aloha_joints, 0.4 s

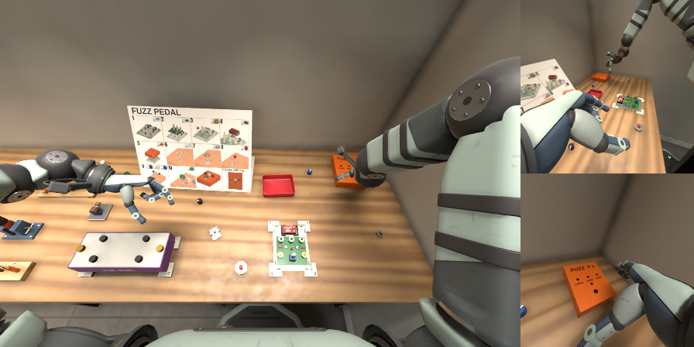R joints 134 7 0 114 25 22 64, 554 -311 119, 41 19 -89, 47 -88 2, 81, tips 13 -31 89, 18 110 90, 3 111 91, -11 111 88. L joints 155 41 -22 112 -43 -58 -33, 349 241 233, -56 -50 -66, -66 75 -1, 38, tips 13 -5 105, 13 -74 105, 5 -37 62, -8 -34 55. Torso joints 739. Base. Head 0 52. Camera 130 1 645, 62 0 -78, 0 -100 0
[2.708, 0.710, -0.390, 1.953, -0.757, -1.009, -0.578, 0.47, 0.013, -0.005, 0.105, 0.013, -0.074, 0.105, 0.005, -0.037, 0.062, -0.008, -0.034, 0.055, 2.334, 0.124, 0.007, 1.988, 0.429, 0.389, 1.124, 1.00, 0.013, -0.031, 0.089, 0.018, 0.110, 0.090, 0.003, 0.111, 0.091, -0.011, 0.111, 0.088, 0.739, 0.000, 0.000, 0.000, -0.001, 0.900]

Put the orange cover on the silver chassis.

[2.709, 0.710, -0.391, 1.953, -0.757, -1.009, -0.578, 0.47, 0.013, -0.005, 0.105, 0.013, -0.074, 0.105, 0.005, -0.037, 0.062, -0.008, -0.033, 0.054, 2.158, 0.039, 0.060, 1.679, 0.646, 0.078, 1.347, 1.00, 0.013, -0.031, 0.089, 0.018, 0.110, 0.089, 0.004, 0.110, 0.091, -0.011, 0.111, 0.088, 0.739, 0.000, 0.000, 0.000, -0.002, 0.899]
